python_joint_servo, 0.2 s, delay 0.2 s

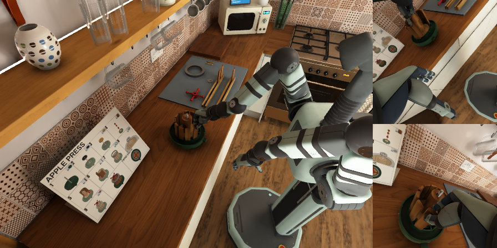R joints 152 -11 18 117 33 -4 72, 530 -167 168, 30 16 -94, 56 -83 4, 2, tips 14 26 105, 14 44 106, 6 38 53, -9 36 47. L joints 168 3 29 139 1 -17 1, 302 55 161, -39 5 -92, -80 47 37, 81, tips 13 10 103, 18 -89 104, 3 -89 105, -11 -90 102. Torso joints 783. Base. Camera 537 508 941, 4 -66 -75, -100 -5 -1
right.servo_j([2.650, -0.195, 0.317, 2.038, 0.576, -0.063, 1.264])
right.gripper.move(0.002)
right.move_thumb(0.014, 0.026, 0.105)
right.move_index(0.014, 0.044, 0.106)
right.move_middle(0.006, 0.038, 0.053)
right.move_ring(-0.009, 0.036, 0.047)
left.servo_j([2.936, 0.060, 0.507, 2.434, 0.013, -0.290, 0.010])
left.gripper.move(0.081)
left.move_thumb(0.013, 0.010, 0.103)
left.move_index(0.018, -0.089, 0.104)
left.move_middle(0.003, -0.089, 0.105)
left.move_ring(-0.011, -0.090, 0.102)
torso.move(0.783)
base.move(0.000, 0.000, 0.000)

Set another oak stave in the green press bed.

right.servo_j([2.650, -0.196, 0.317, 2.039, 0.575, -0.062, 1.265])
right.gripper.move(0.000)
right.move_thumb(0.016, 0.038, 0.102)
right.move_index(0.014, 0.040, 0.104)
left.servo_j([2.935, 0.061, 0.506, 2.434, 0.013, -0.290, 0.009])
